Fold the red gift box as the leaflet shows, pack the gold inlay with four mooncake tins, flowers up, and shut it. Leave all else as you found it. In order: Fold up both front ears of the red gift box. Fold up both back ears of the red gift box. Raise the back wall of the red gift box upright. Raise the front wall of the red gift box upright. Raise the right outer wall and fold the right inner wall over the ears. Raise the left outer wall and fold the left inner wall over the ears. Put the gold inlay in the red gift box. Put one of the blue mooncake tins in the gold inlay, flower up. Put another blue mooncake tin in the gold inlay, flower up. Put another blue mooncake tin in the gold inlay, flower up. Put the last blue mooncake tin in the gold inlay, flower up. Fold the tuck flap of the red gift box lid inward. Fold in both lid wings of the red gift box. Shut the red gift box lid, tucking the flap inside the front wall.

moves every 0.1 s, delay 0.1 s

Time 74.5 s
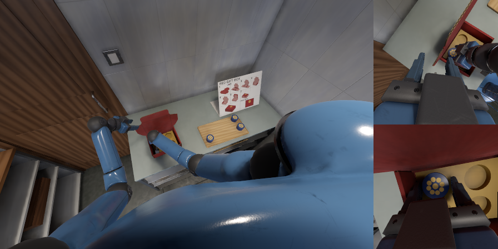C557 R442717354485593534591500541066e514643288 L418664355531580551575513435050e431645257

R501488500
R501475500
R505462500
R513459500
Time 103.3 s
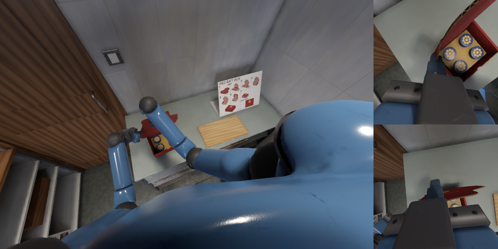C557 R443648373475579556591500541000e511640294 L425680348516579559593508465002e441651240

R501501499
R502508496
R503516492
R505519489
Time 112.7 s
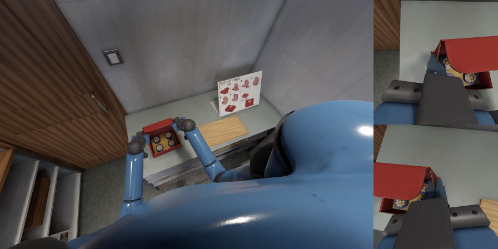C557 R477681368461571558581496559006e543652268 L430681346480571567597504524002e445653227

R497502495502517505500 L506503499505483497500
R497502495501517506500 L506503499505483497500
R497503494502516506500 L506504498506484498500
R500506493507512506500 L506507496509488500500
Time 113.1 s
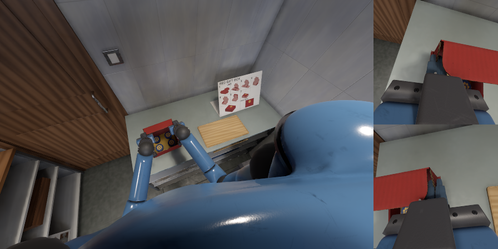C557 R476682366471566569593502537006e545653265 L433682345464566566587499549002e446653227

R502510491511507507500 L505510493512492503500
R504513490514503508500 L505513491514496505500
R505514490515501507500 L505515490514499507500
R506514490514500506500 L504515490513500507500
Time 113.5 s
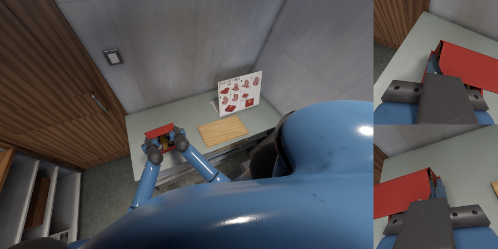C557 R478686362469547583595506532006e552652258 L435687341455546576584494554002e444652219

R505513491514500506500 L504514491513501506500
R505512492512500506500 L504513492511500506500
R504511492511500505500 L504511492510500505500
R504510492510500505500 L503510492510500505500
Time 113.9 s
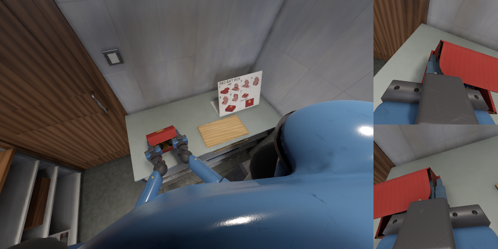C557 R480692357465526590594508534006e557651254 L437692337452526584585492551002e443652215

R504509492510500505500 L503509492510500505500
R503507492509500504500 L504507493509500504500
R502504495505500503500 L503504496506500503500
R500501498502500502500
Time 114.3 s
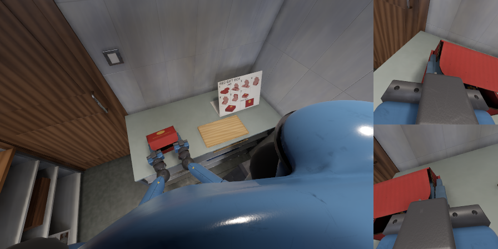C557 R481695354464513592593509535006e557651254 L439696334451513586586491550002e442652216

hold
hold
L500499500500500500516
hold
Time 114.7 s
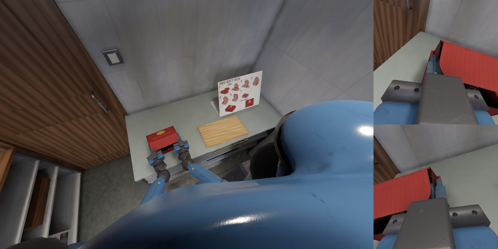C557 R481695354464513592593509535006e557652254 L439696334451513586586491550002e442652216

hold
hold
L501499499
L503498493500501501500
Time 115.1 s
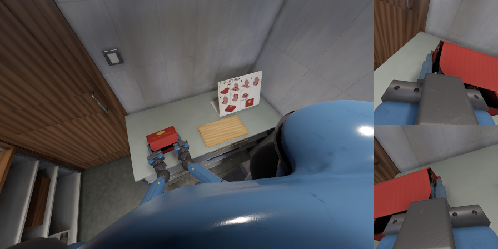C557 R481695354464513592593509535006e557652254 L439696334451513586586491550018e442652216

L506496484499502503500
L507496478498503504500
L507496476498504503500
L499497479494502500500
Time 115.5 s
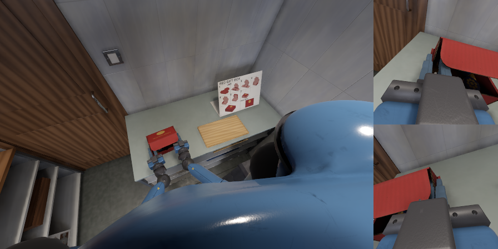C557 R481695354464512592593509535006e557652255 L441694326455513588589496546018e438651209

L490499485488500496500
L484500490485499493500
L482499491484498491537
L483498494483498491500
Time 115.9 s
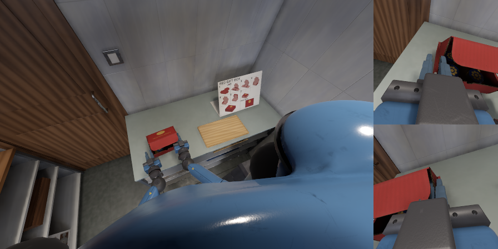C557 R481695354464512592593509535006e557652255 L435694320456535583588497548018e437649200

L485496499483498492500
L486494505484498492500
L488491510484498491500
L490490513483498491500
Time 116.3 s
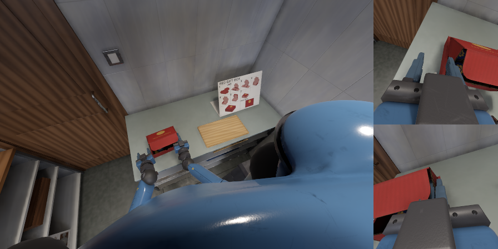C557 R481695354464512592593509535006e557652255 L429691322460560570586498551055e443650202

L490490513483499492500
L490489512483499492500
L490488512483498491500
L490488512483498491500
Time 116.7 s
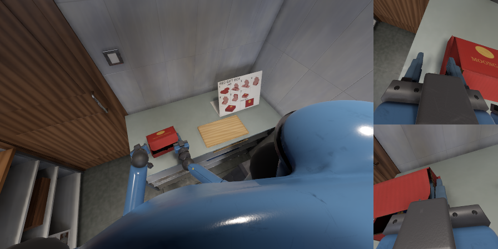C557 R481695354464512592593509535006e557652255 L425686327468580551585500553055e446652219

L490489512484498492500
L490488512484498492500
L491488512483498491500
L504494516486498493500
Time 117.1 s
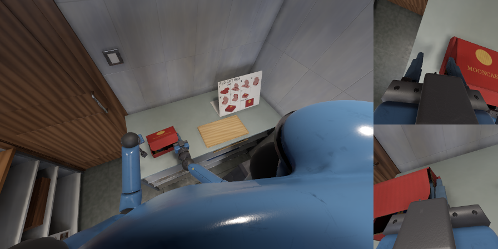C557 R481695354464512592593509535006e557651254 L420681333479593528583502555055e443651241

L520502523490499495500
L530509524494499497500
L534514522
L527516510
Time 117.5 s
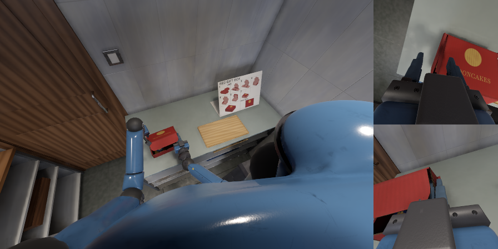C557 R481695354464512592593509535006e557651254 L432684343483597518583504556055e444648255

R500500500500500500512 L515515497
L505510494
hold
hold
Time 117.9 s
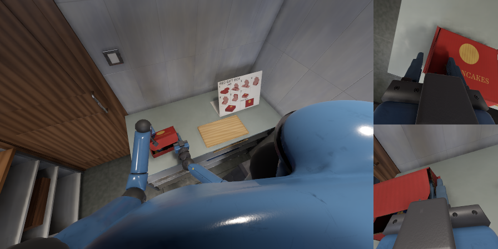C557 R481695354464512592593509535018e557652255 L436688342483597519583504556055e446648253

hold
R503498494500499499500
R507497485501497498500
R510497478502497497500
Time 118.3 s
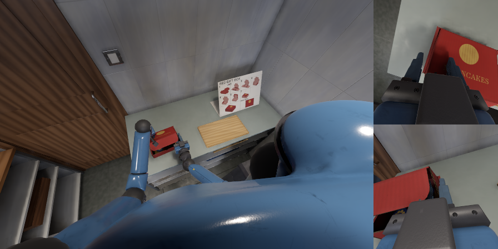C557 R483694351462513592592508537018e560651252 L436688342483597519583504556055e446648252

R512496476502497496500
R512496474501496496500
R511496474499496495512
R506496480495498494500
